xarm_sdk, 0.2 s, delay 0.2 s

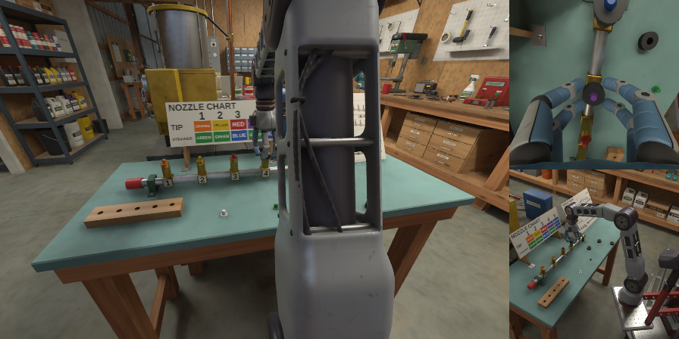R 717 -362 101, -2 -1 -100, -91 42 1, 26, tips 18 -21 146, 18 21 146, -18 21 146, -18 -21 146. Base. Head -47 27. Camera 312 123 366, 61 -65 -46, -73 -68 0
arm.set_servo_cartesian([716.8, -361.7, 100.5, 179.4, -1.1, -114.8])
arm.set_gripper_position(176)
arm.move_thumb(18.4, -21.3, 146.3)
arm.move_index(18.4, 20.8, 146.4)
arm.move_middle(-18.4, 20.6, 146.4)
arm.move_ring(-18.4, -20.6, 146.3)
base.move(0.0, 0.0, 0.0)
head.move(-46.8, 27.5)

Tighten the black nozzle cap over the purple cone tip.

arm.set_servo_cartesian([716.1, -362.4, 100.9, 179.8, -0.7, -74.9])
arm.set_gripper_position(185)
arm.move_thumb(18.4, -22.0, 146.5)
arm.move_index(18.4, 21.6, 146.4)
arm.move_middle(-18.4, 21.2, 146.5)
arm.move_ring(-18.4, -22.3, 146.1)
